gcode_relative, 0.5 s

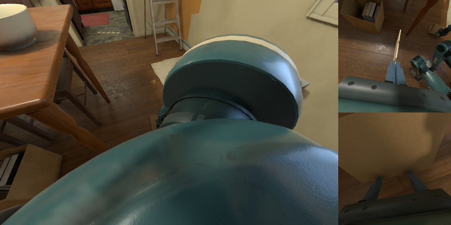R 301 -420 106, 0 0 -100, -78 -62 0, 70. L 305 356 727, 31 -26 -92, -65 -76 0, 2. Base. Head -62 55. Camera 63 -63 940, 27 -51 -82, -88 -47 0

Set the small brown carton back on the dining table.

T1 G91 G1 X-2.6 Y4.0 Z-4.6 A0.0 B0.0 C0.0 S70.1
T2 G91 G1 X0.0 Y0.0 Z0.0 A0.0 B0.0 C0.0 S0.2
